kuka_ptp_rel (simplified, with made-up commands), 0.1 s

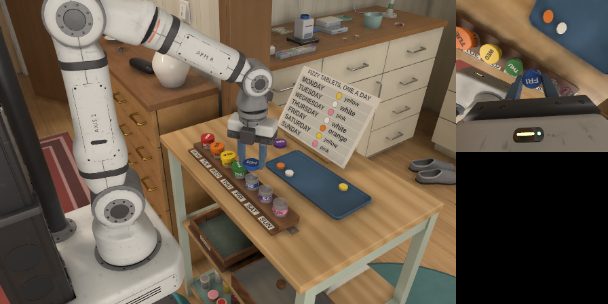R joints 14 -6 128 1 57 -50, 382 -79 87, 0 1 -100, 57 -82 -1, 40. Torso joints 319. Base. Camera -87 -713 627, 45 71 -54, 84 -54 -2

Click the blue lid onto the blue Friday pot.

PTP_REL {A1 0.68, A2 0.15, A3 0.72, A4 0.02, A5 -0.88, A6 -0.69}
GRIP(29.9)
